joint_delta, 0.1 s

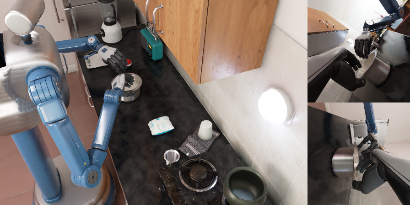R joints 5 28 -38 135 -149 49 124, 538 43 119, 75 25 -61, -13 96 23, 44, tips 21 34 176, 29 99 178, 6 99 178, -18 100 173, -39 103 155. L joints -19 48 5 126 110 -46 -82, 519 236 127, 46 -49 -74, -11 79 -60, 44, tips 22 -34 177, 30 -99 178, 6 -99 178, -18 -100 173, -39 -103 155. Torso joints 444. Camera 183 -1382 1406, 24 68 -70, 93 -36 -3

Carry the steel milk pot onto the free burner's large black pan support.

R497498494479502479487500t500500500i500500500m500500500r500500500 L511490476489488505492499t500501500i500501500m500500500r500500500l500500500
